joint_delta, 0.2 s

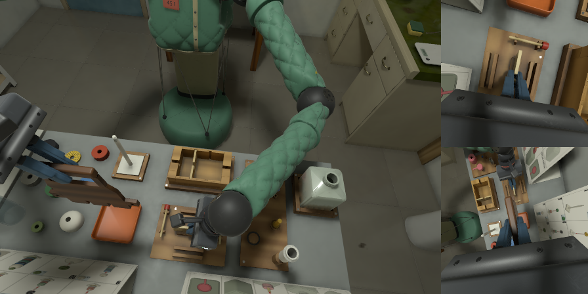R joints 110 27 -93 68 -59 84 -44, 940 -57 1127, 2 42 -91, 100 -4 0, 14. L joints 72 30 -61 75 -91 89 -52, 951 133 828, -2 -42 -91, -100 4 0, 5. Torso joints 495. Base. Camera 1087 185 1485, -52 1 -86, -7 100 5

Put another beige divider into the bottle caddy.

R500500500501500500500486 L512502503506503507515495
